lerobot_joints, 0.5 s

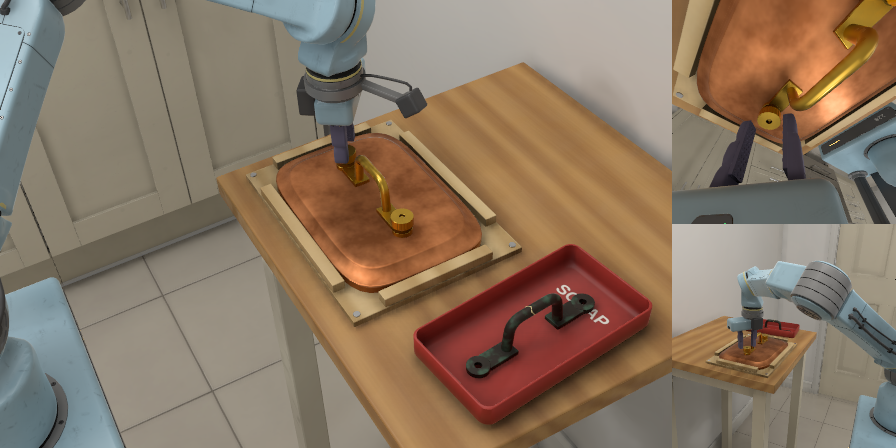R joints -52 55 -85 102 27 95 144, 543 35 62, 0 -1 -100, -61 -80 1, 33. Torso joints 373. Camera 198 -744 709, 29 69 -67, 89 -45 -8
{"j1.pos": -52.5, "j2.pos": 55.1, "j3.pos": -85.4, "j4.pos": 102.4, "j5.pos": 27.4, "j6.pos": 94.6, "j7.pos": 143.7, "grip.pos": 46, "t1.pos": 373.4}

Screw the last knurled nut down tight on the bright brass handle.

{"j1.pos": -46.6, "j2.pos": 42.8, "j3.pos": -68.3, "j4.pos": 98.3, "j5.pos": 18.5, "j6.pos": 81.9, "j7.pos": 102.5, "grip.pos": 46, "t1.pos": 373.3}
